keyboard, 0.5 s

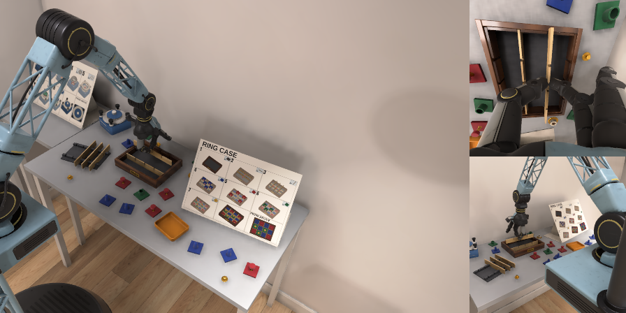R -267 1108 1286, 4 99 12, 52 -12 85, 0, tips 0 -11 175, 30 103 173, 0 10 177, -30 103 173. Camera 1987, 7 65 75, 99 -11 0

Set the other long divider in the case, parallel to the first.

> d3 f6 s3 l1
